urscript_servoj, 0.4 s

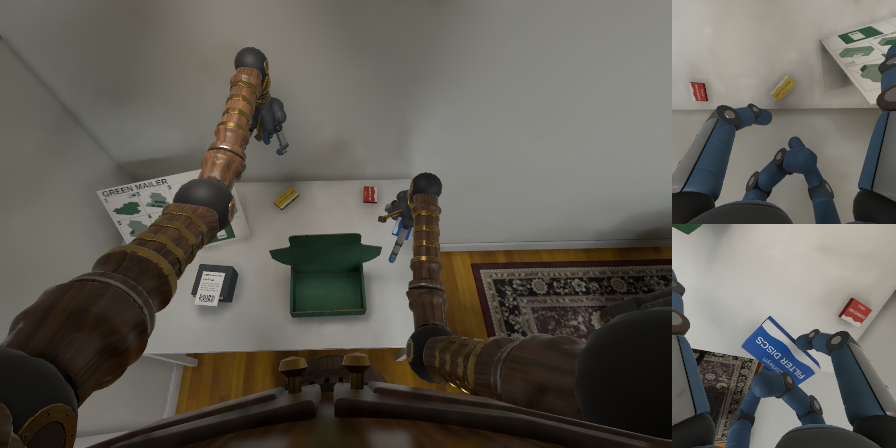R joints -43 9 52 88 -6 -81 16, 639 -277 152, 19 -3 -98, 88 -43 18, 107, tips 0 -152 151, 36 1 180, 0 -25 113, -37 1 180. L joints -1 47 -10 50 8 -96 -38, 851 163 331, 0 0 -100, -68 74 0, 104, tips 0 149 155, 37 1 179, 0 25 113, -23 0 179. Torso joints 714. Base. Camera 105 -4 1140, 48 -3 -88, -6 -100 0
servoj([-0.7448, 0.1502, 0.9158, 1.5290, -0.1134, -1.4202, 0.2810]) # right
rq_move(116) # right
set_thumb([0.000, -0.152, 0.151]) # right
set_index([0.036, 0.001, 0.180]) # right
set_middle([0.000, -0.025, 0.113]) # right
set_ring([-0.037, 0.001, 0.180]) # right
servoj([-0.0245, 0.8195, -0.1778, 0.8656, 0.1316, -1.6736, -0.6685]) # left
rq_move(120) # left
set_thumb([0.000, 0.149, 0.155]) # left
set_index([0.037, 0.001, 0.179]) # left
set_middle([0.000, 0.025, 0.113]) # left
set_ring([-0.023, 0.000, 0.179]) # left
set_torso([0.714])
set_base([0.000, 0.000, 0.0000])

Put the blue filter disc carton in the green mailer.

servoj([-0.7336, -0.1532, 0.7083, 1.7756, 0.0423, -1.4211, 0.2504]) # right
set_index([0.028, 0.001, 0.177]) # right
set_ring([-0.029, 0.000, 0.178]) # right
servoj([-0.0249, 0.8216, -0.1779, 0.8585, 0.1313, -1.6682, -0.6688]) # left
set_thumb([0.000, 0.149, 0.154]) # left
set_middle([0.000, 0.025, 0.114]) # left
